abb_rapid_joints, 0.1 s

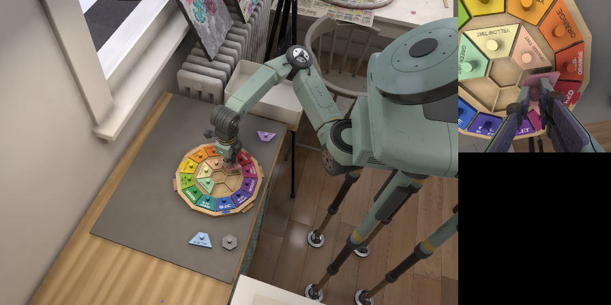R joints 63 105 -79 125 -70 96 81, 591 -7 81, -6 -7 -100, -31 -95 9, 12. Torso joints 591. Base. Camera 492 725 1172, 8 -57 -82, -99 -16 2
MoveAbsJ [63.4,105.2,-78.5,124.5,-69.7,95.9,81.2], vmax, fine, tool0;
g_MoveTo 12.4;
Set_torso [591.1];
Set_base [0.0,0.0,0.0];

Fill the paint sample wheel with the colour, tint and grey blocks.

MoveAbsJ [63.1,104.7,-79.6,124.8,-70.7,95.2,81.2], vmax, fine, tool0;
g_MoveTo 0.0;
Set_base [-0.2,0.0,0.0];
